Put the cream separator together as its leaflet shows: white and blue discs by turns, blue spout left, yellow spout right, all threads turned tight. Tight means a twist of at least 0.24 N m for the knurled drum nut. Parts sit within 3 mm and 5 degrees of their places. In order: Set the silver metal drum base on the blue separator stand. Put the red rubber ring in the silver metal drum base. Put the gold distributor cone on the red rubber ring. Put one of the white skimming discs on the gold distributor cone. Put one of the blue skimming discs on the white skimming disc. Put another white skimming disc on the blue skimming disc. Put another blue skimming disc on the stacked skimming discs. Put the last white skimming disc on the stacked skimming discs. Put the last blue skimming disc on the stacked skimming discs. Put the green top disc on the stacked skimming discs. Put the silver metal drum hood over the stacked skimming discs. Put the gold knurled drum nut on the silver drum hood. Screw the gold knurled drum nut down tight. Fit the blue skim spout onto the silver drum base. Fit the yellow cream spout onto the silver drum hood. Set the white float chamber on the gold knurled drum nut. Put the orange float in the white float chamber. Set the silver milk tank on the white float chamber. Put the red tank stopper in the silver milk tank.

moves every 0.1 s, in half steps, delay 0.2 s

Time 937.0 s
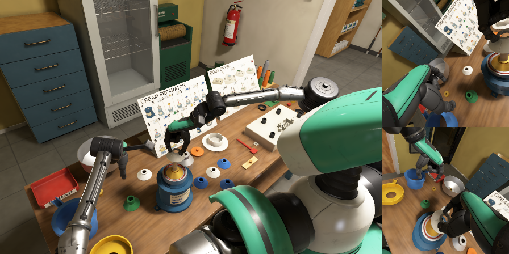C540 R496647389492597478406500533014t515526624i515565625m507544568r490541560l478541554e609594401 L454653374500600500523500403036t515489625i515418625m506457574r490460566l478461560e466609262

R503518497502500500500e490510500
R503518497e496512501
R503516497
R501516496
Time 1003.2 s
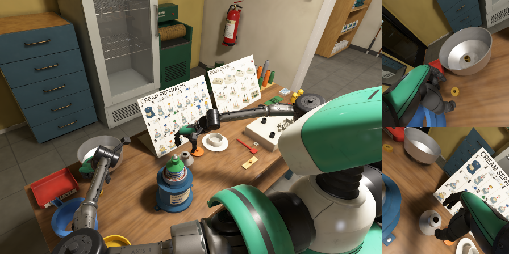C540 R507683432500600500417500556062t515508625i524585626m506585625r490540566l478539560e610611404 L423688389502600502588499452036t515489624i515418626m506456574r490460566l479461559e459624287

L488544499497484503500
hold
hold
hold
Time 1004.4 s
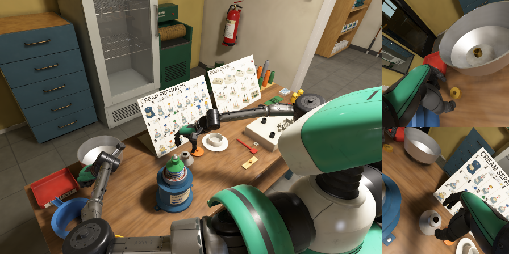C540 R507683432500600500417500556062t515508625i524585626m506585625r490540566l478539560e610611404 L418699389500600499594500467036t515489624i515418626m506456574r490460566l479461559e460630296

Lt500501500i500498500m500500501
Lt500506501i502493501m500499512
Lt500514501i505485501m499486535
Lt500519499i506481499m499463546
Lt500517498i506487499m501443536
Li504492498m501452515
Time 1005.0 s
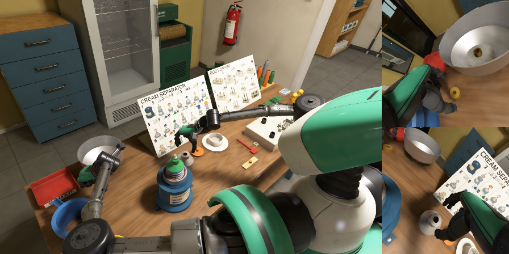C540 R507683432500600500417500556062t515508625i524585626m506585625r490540566l478539560e610611404 L418699389500600499594500467056t515499626i518405627m505451600r490460566l479461559e460630296

Lm501473502
Lm500490499
hold
hold
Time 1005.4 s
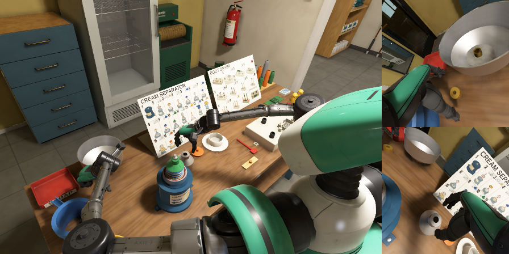C540 R507683432500600500417500556062t515508625i524585626m506585625r490540566l478539560e610611404 L418699389500600499594500467096t515512623i523394624m506395626r490460566l479461559e460630296

R503524497t500504500i500496500m500494500 Lt500490501i500506501m500506500
R503548497t500510500i500490500m500489500 Lt500484501i500511501m500512500
R503560495t500511500i500489500m501488500 Lt500485501i500512501m500512500
R503550497t500510500i500488500m501488500 Lt500488500i500512500m500512500
R505536497t500510500i500488500m500489500 Li500511500m500512500
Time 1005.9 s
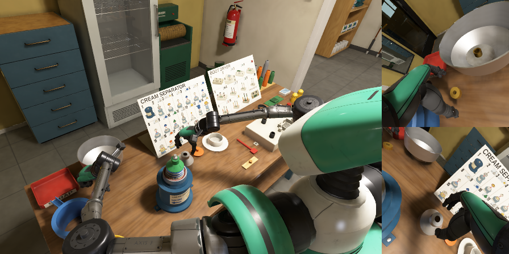C540 R507688432500600500417500556053t515512625i524581626m506580626r490540566l478539560e609614404 L418699389500600499594500467087t515503624i523401626m506400625r490460566l479461559e460630296

R505522497t500510500i500493500m500494500 Lt500497500i500499500m500502500
R503510495t500505499i499496499m500497499 Lt501489500i500502500m500503500r500500499l500500499
Rt501517495i498491497m500493496r500500497l501500498 Lt500498500m500502500r499500500l500500501
Rt503528491i498486495m499488494l501500497 Lt500499500m500505500l500500501
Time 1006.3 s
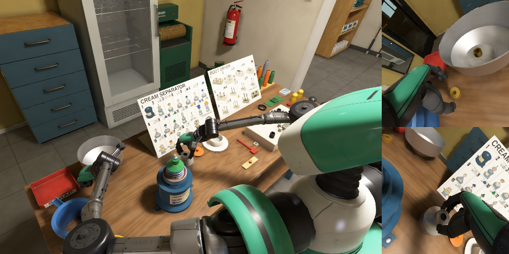C540 R507695432500600500417500556034t515520625i525570627m506569626r490540566l478539560e608618403 L418699389500600499594500467063t515492624i523413626m506413625r490460566l479461559e460630296

Rt503530490i498484495m499487494r500500497 Li500504500r500500501
Rt504532490i498482495m499485495r500500497l501500497 Lt500492499m500503499r500500499l500500499
Rr500500497 Lt501482498i500507500m500507499r500500497l500500497
Ri497482495r500500497l500500498 Lt500499500i500501500m500502500r500499500l500500499
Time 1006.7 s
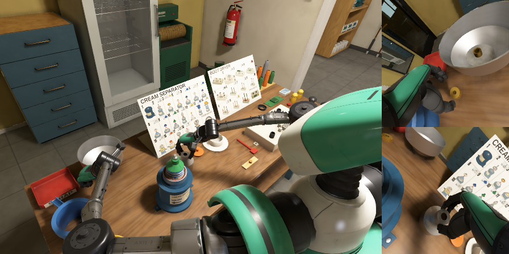C540 R507696432500600500417500556032t514522624i524569625m506568624r490540563l479539557e608618403 L418699389500600499594500467057t515488624i523415626m506416625r490460566l479461560e460630296

Rr500500497l500500498 Lt500509501m501498501r500500501l500500501
R503496495e487504495
R503488495t505532489r500501497l500501498 Lt500506500m500498500
R503470497
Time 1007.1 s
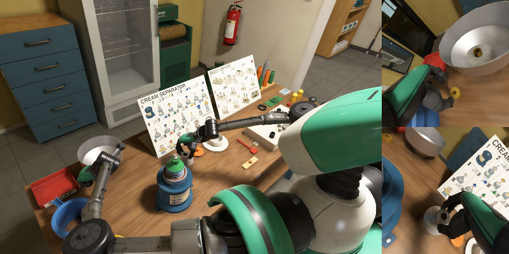C540 R507696432500600500417500556031t514522624i524569625m505567625r491540560l479539554e608618403 L418699389500600499594500467049t515483624i523418626m506419625r490460565l478461559e460630296

R503450497
R502428490r499501499l500501499
R500414484t503531490e500464498
R497404475
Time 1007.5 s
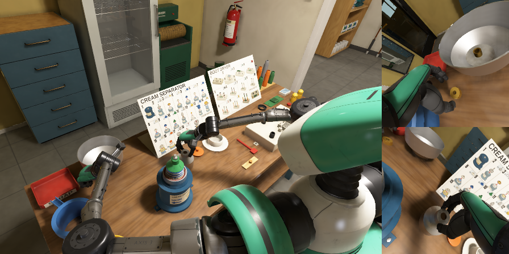C540 R507691432500600500417500556031t515522624i524569626m505567625r491541557l479540552e609615404 L418699389500600499594500467056t515489624i523418626m506417625r490460566l478461560e460630296

R493398466t502530490m501487495r500502499l500501499
R493398457
R492400453t502529491e490460490
R491402449e485458486 L502500498
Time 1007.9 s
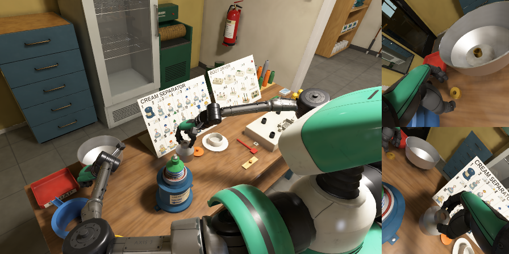C540 R506672428499600500417500556031t515522624i524569626m505567625r490542556l478541552e611605404 L418699389500600499594500467056t515489624i523418626m506417625r490460566l478461560e460630296

R489404446e483460484
R488406444e481466484
R489408440t502528491i497483495m500488496e482468482
R488412436e474468478
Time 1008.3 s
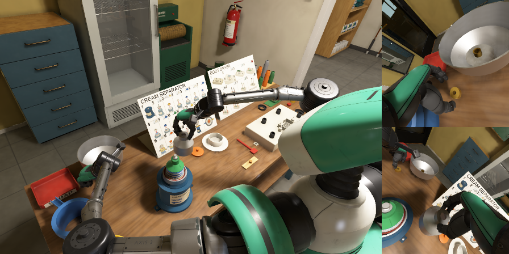C540 R504652419499600500417500556031t515522624i524569626m506567625r490543556l478542551e611594401 L418699389500600499594500467056t515489624i523418626m506417625r490460566l478461560e460630296

R486412433
R485418427
R484428423
R485464421
